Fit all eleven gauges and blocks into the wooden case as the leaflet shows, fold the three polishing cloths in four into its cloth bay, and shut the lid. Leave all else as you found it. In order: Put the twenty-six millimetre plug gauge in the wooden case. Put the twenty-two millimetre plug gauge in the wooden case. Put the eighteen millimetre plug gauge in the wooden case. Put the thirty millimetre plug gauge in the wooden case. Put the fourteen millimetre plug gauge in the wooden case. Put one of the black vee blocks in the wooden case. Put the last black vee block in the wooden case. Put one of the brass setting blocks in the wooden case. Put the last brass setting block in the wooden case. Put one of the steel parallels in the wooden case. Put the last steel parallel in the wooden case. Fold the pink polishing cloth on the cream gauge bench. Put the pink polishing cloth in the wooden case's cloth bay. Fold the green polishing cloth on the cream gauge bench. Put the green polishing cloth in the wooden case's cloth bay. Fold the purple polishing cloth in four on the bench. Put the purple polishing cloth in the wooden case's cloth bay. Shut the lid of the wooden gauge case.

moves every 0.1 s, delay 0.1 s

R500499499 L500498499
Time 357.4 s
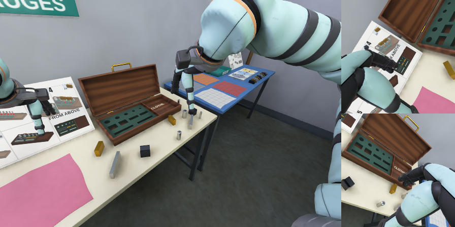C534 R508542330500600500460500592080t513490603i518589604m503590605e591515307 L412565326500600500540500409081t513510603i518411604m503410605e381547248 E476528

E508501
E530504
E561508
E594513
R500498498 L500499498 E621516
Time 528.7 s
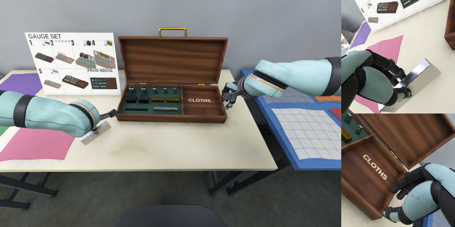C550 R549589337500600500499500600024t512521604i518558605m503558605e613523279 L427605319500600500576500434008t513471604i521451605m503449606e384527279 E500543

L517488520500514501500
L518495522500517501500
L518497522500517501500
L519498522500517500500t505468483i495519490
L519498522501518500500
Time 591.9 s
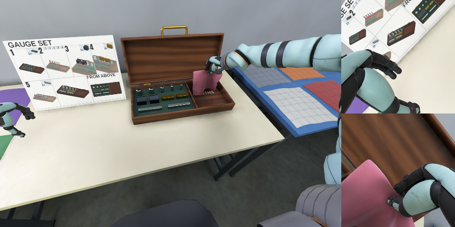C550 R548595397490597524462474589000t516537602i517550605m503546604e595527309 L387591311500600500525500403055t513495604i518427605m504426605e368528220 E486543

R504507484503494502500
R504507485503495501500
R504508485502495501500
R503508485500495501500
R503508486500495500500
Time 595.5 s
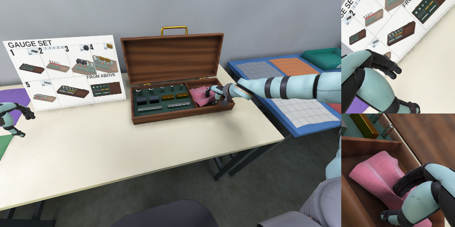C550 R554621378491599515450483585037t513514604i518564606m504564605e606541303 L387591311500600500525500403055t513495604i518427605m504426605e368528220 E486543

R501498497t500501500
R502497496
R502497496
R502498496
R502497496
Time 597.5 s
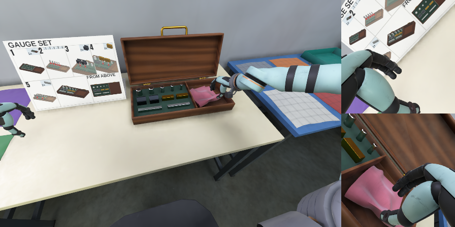C550 R553601369494598516463483591036t513515605i518563605m504563605e612531294 L387591311500600500525500403055t513495604i518427605m504426605e368528220 E486543

R492478488500508500500
R494481490500507500500
R496486493500505500500
R497490495500503500500
hold
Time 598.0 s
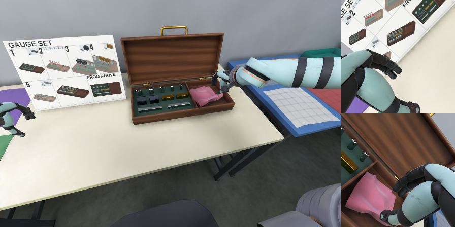C549 R550592364496598517475482595036t513515605i518563605m504563605e613527291 L387591311500600500525500403055t513495604i518427605m504426605e368528221 E486543

hold
hold
R502500503499500500500t500505500i500495500m500495500
R504503507
R505505511499499500500t500505500i500495500
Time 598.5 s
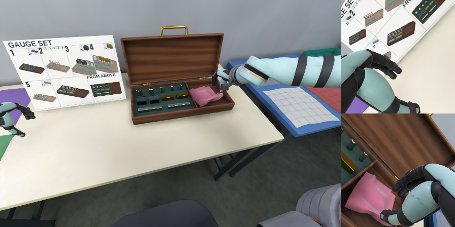C549 R550591365496599516475483595032t513517605i518561605m504561605e613527292 L387591311500600500525500403055t513495604i518427605m504426605e368528221 E486543

R507507515498499499500t500505500i500495500m500495500
R508508517t500504500i500495500m500495500
R509509518499499500500t500504500i500495500m500495500
R509509519498499500500t500505500i500495500m500495500
R509509519498499499500i500495500m500495500e489502513
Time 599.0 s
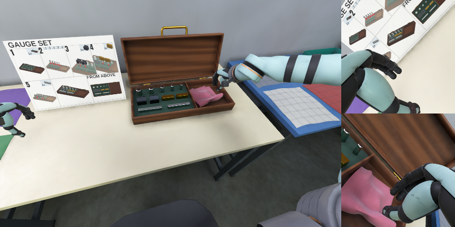C550 R554597374496599513473487596018t513523605i518554605m504554605e610529296 L387591311500600500525500403055t513495604i518427605m504426605e368528220 E486543

R509509519498499499500t500505500i500495500m500495500
R508508519499499500500t500505500i500496500m500496500
R508509519499499500500t500503500i500499500m500499500
R509509519498499499500t500507498i500495498m500498499
R509511517498499499500t500502500i500499500m500499500
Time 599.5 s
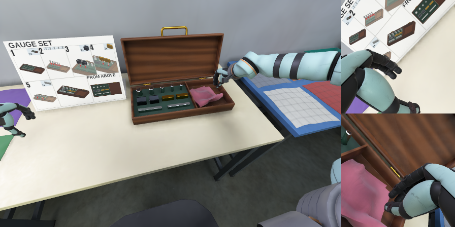C549 R558603385497600508471491595007t513529605i518548605m504549605e605532302 L387591311500600500525500403055t513495604i518427605m504426605e368528221 E486543

R507512515499499499500t500505498i500497499m500498499
R505515509t501508497i500495498m500497499
R503518503500500500500t500499500i500501500m500500501
R501518500m500501501
R501516498
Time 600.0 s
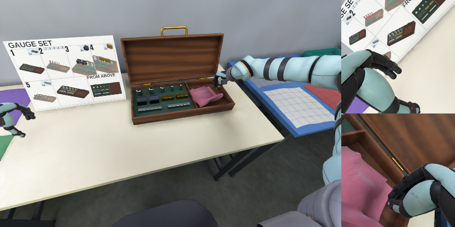C549 R561612391498600506470494595000t513534603i518545604m504547605e601537307 L387591311500600500525500403055t513495604i518427605m504426605e368528220 E486543

R501514498
R500511497t500499501
R502505493
R504500490
R504498487
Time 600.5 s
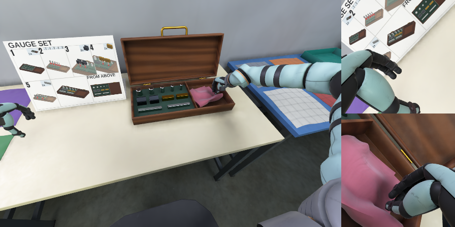C550 R562618389498600506470493595004t513531605i518547605m504548605e600540307 L387591311500600500525500403055t513495604i518427605m504426605e368528220 E486543

R504498486
R503499486
R503500486
R503501485
R504502485
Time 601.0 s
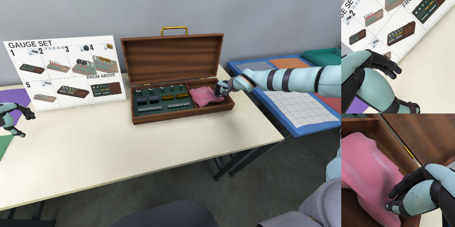C549 R564619382498600507470493595004t513531605i518547605m504548605e605539304 L387591311500600500525500403055t513495604i518427605m504426605e368528221 E486543

R503502486
R503503488
R502503490
R501503492
R501501495
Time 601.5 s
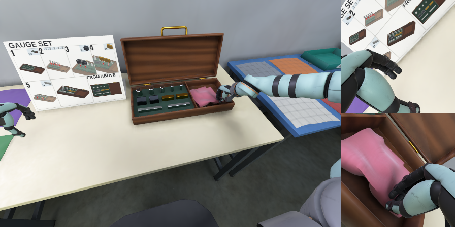C549 R565621376498600507470493595004t513531605i518547605m504548605e609539300 L387591311500600500525500403055t513495604i518427605m504426605e368528221 E486543

hold
R500492499
R500483500e499488500
R500474498
R501467496
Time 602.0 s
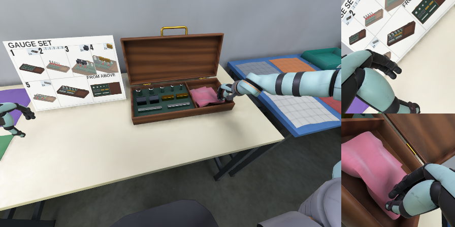C550 R565616376498600507470493595004t513531605i518547605m504548605e609537299 L387591311500600500525500403055t513495604i518427605m504426605e368528220 E486543

R502463491
R503461487
R503464486
R503470488
R502482493
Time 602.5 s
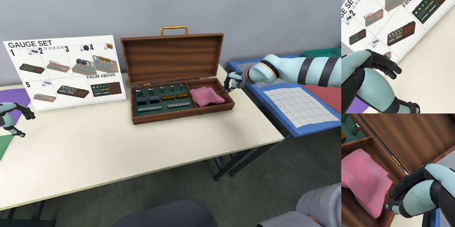C549 R567597371498600507470493595004t513531605i518547605m504548605e614528291 L387591311500600500525500403055t513495604i518427605m504426605e368528221 E486543

hold
R500499499
hold
hold
B500504500
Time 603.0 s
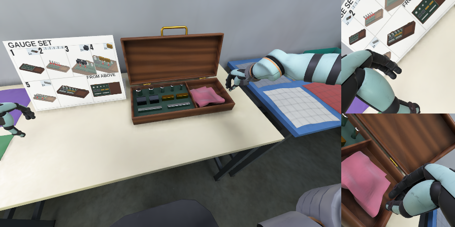C550 R567595370498600506470493595004t513531605i518547605m504548605e616527288 L387591311500600500525500403055t513495604i518427605m504426605e368528220 E486543

B500512500
B500521500
R495496498 B500530500
B501538500
B501546500
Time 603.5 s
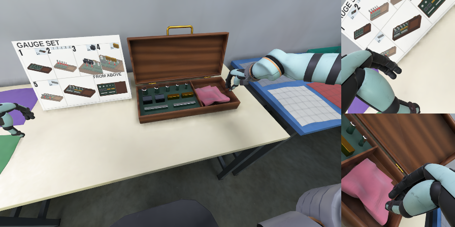C550 R566595370498600506470493595004t513531605i518547605m504548605e616527288 L386591311500600500525500403055t513495604i518427605m504426605e369528220 E486543

B500552499
B500557499
B501561500
B501565500
B500568500
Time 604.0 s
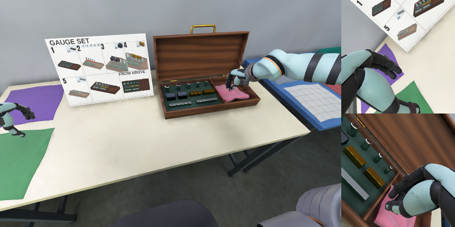C549 R567595370498600507470493595004t513531605i518547605m504548605e618527289 L387591311500600500525500403055t513495604i518427605m504426605e371528221 E486543

B500569500
B501569500
B501569499
B501566499
B500562500
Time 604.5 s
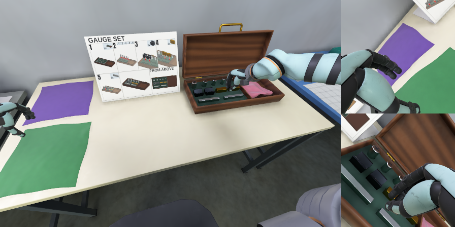C549 R567595370498600506470493595004t513531605i518547605m504548605e619527289 L387591311500600500525500403055t513495604i518427605m504426605e372528221 E486543

B500558500
B501553500
B501547500
B500540500
B500532500
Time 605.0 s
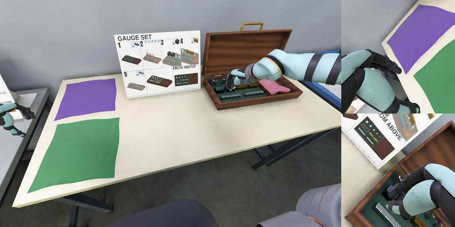C549 R567595370498600507470493595004t513531605i518547605m504548605e619527289 L388591311500600500525500403055t513495604i518427605m504426605e371528221 E486543

B500524500
B500515500
B500506500
hold
hold
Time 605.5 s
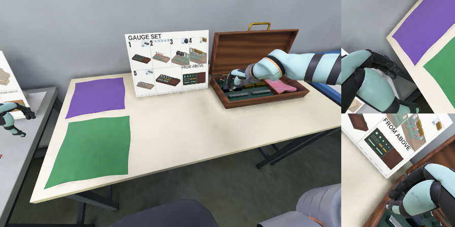C549 R568595370498600507470493595004t513531605i518547605m504548605e617527288 L388591311500600500525500403055t513495604i518427605m504426605e369528221 E486543

hold
hold
hold
E507501
E530503
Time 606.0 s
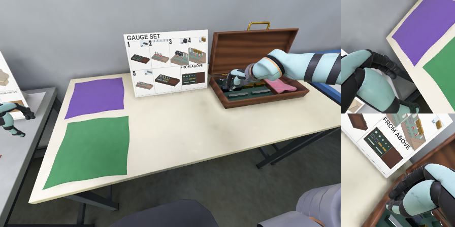C549 R567595370498600506470493595004t513531605i518547605m504548605e616527288 L387591311500600500525500403055t513495604i518427605m504426605e368528221 E486543

E560506
E583509
E588510
E571508
hold
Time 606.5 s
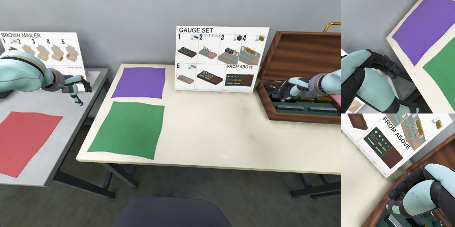C552 R610594339500600507504493600004t513531605i518547605m504548605e628526245 L421590345500600500491500400055t513495604i518427605m504426605e372527266 E506545

hold
hold
hold
hold
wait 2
R491499499t500495500i500505501m500505500
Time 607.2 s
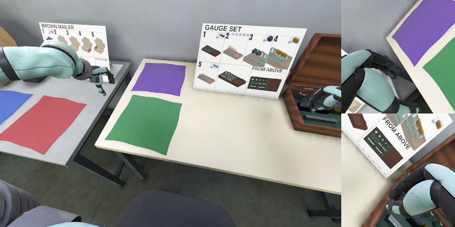C552 R621594327501600507514493599004t513531605i518547605m504548605e629526232 L433590352500600500481500402055t513495604i518427605m504426605e377527279 E511546

R482500500t500489500i500511501m500511500
R473500500500501500500t500484500i500516500m500513500
R465500501499502500500t500482500i500518500m500514500
R459501501t500483500i500517500m500516500
R457501501499501500500m500513500
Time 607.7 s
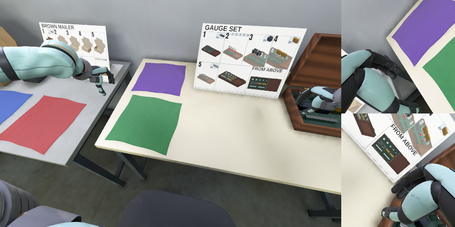C552 R609595328501600506516494599031t513517605i518562606m504560605e628526236 L433590352500600500481500402055t513495604i518427605m504426605e377527279 E511546

R456501501
R455501501499501501500
R455501501499502501500e489499531
R456502501m500501500e487498532
R456501501499501500500
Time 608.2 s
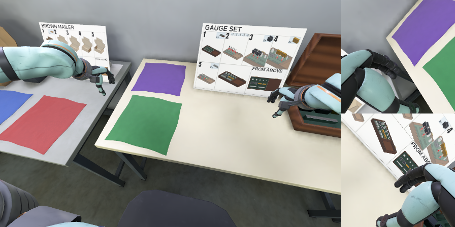C552 R585596328501600504519496598055t513506605i518573606m504573605e625526249 L433590352500600500481500402055t513495604i518427605m504426605e377527279 E511546

R456501500499501500500
R456501501499501500500
R456502501499501501500
R456501501500501501500 L502502497
R456501500500501500500 L503507496500501500500
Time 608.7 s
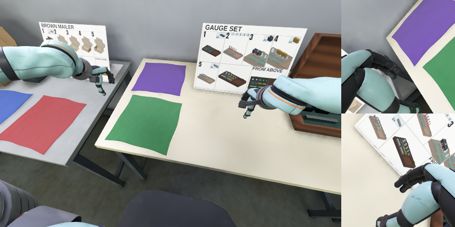C552 R561598329501600502521498598055t513505605i518573606m504574605e615526267 L433590352500600500481500402055t513495604i518427605m504426605e377527278 E511546

R456502500499502500500 L504511495
R456502501 L505514494500501500500
R456501501499501501500 L506517493500502500500
R457501501499501501500 L507518492
R457503501 L508518492501502500500
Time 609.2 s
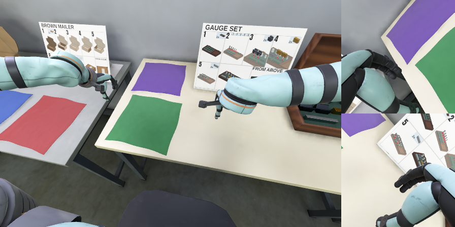C552 R537599330501600501524499597055t513505605i518573606m504574605e597527284 L435597350500600500479500402056t513495604i518427605m504426605e377529280 E511546

R458506500500501500500 L508519492
R459510499 L508519492500501500500
R460514499 L507519492500502500500
R461516499500500501500e460511512 L506519493
R463518499e459509509 L505520495500501500500
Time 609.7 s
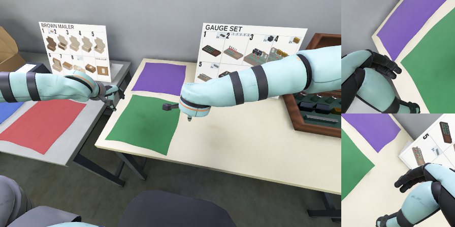C552 R513604330501600500525500597055t513505605i518573606m504574605e575531295 L439609346500600500476500403056t513495604i518427605m504426605e378534284 E511546

R467521499 L503520496
R472523498e467515504 L502520497
R484525498e476514502 L502517498
R494524499e487514501 L501514499
R500520499e494515501 L501510499
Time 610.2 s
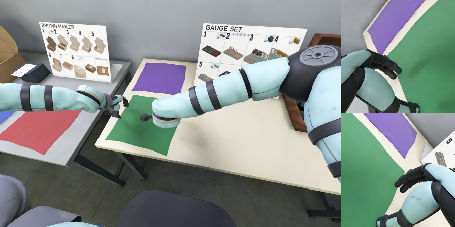C552 R497617330501600500525500597055t513505605i518573606m504574605e556537298 L441621345500600500475500403056t513495604i518427605m504426605e380540287 E511546

R501514499 L501505499
R501506499 L501502499
hold
L500498499
hold
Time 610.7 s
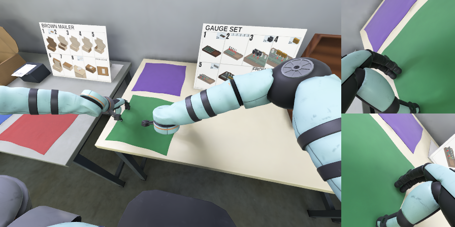C552 R496625330500600500525500597055t513505605i518573606m504574605e554542298 L441625345500600500475500403056t513495604i518427605m504426605e380542289 E511546

hold
hold
hold
R502498499
hold
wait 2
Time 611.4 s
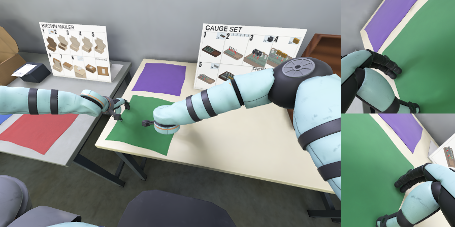C552 R497624331500600500525500597055t513505605i518573606m504574605e554542298 L441624345500600500475500403056t513495604i518427605m504426605e380542289 E511546

R501501499 L501500499
R501503499 L501502499
L501502499
R500501499
hold
Ri500500499
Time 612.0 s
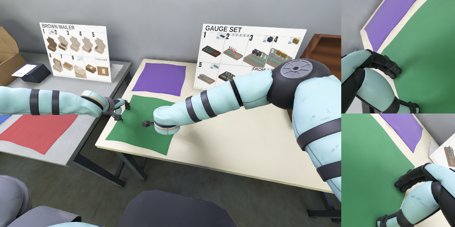C552 R497625331500600500525500597055t513505605i518573606m504574605e554542298 L441625345500600500475500403056t513495604i518427605m504426605e381543289 E511546

Rt500501499i500499499m500497500 Lt500498500i500503500m500503500
Rt500505500i500498500m500498500 Lt500494500m500501500
Rt501517499i500490500m500494500 Lt500488500i500507500m500503500
Rt502528496i500483499m500490499 Lt501485499i500508500m500504500
Rt502528495i500482498m500489499 Lt501485499i500509500m500506500
R501501499t501519495i500486497m500489498 Lt501485498i500510499m500507500
Rt499486502i500506501m500501501 Lt500492499m500506500
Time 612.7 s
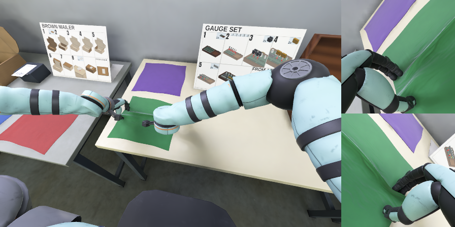C552 R497625331500600500525500597021t514528602i518559604m503564604e554543298 L441625345500600500475500403037t513482604i518434605m504431605e381543289 E511546

Ri500512502m500505502 Lt500497500m500505500
Ri500515503m500508503 Lt499501501m500503500
Rt500490501i500512501m500506502 Lt499503501i500501500m500502500
Rt500494501i500508500
Rt500498501 L501500499i500500501m500501501
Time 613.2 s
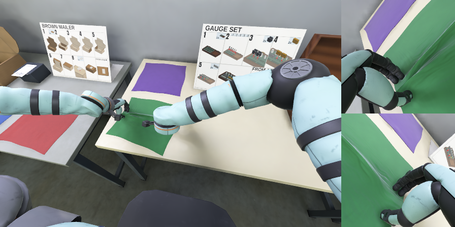C552 R497625331500600500525500597038t513515604i517566606m504565605e554542299 L441625345500600500475500403022t513475603i518441604m504439604e381543289 E511546

Rt500499500m500503501 Lt500503501
Rt500503500i500497500m500498500
Ri500496500m500497500 Lt500505500i500498500m500499500
Ri500495500 Lt500506500i500497500
Ri500495500 Lt500507500i500496500m500498500
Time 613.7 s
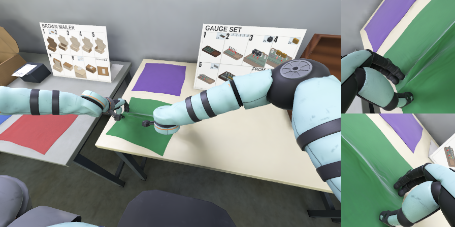C552 R497625331500600500525500597039t513514605i518568605m504564605e554543298 L441625345500600500475500403025t513478604i518441605m504439605e381543289 E511546

Ri500495500 Lt500506501
Rt500505500i500497500m500499500 Lt500505501i500496501
Rt501514498i500492499m500496499 Lt500504501
Rt501521495i500488497m500493498 Lt500504501m499499501
Rt502521494i500487497m500492498 Lt500499500i500501500m500502500
